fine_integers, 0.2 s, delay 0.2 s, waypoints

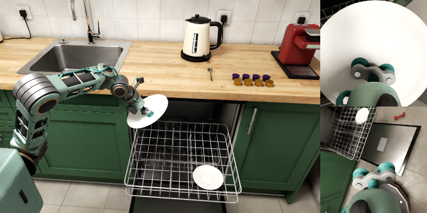R 473 -63 732, 32 56 -76, 55 -77 -33, 40. L 510 446 726, 55 19 -81, 65 -71 27, 0. Camera 620 -362 1359, -6 80 -59, 100 8 0
47306,-6272,73174,-24792,-6532,-6619,4000,51001,44594,72579,27048,11739,9416,0

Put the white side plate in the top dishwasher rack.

47301,-6273,73193,-24792,-6533,-6623,4000,51381,43387,62600,26932,11526,9557,0
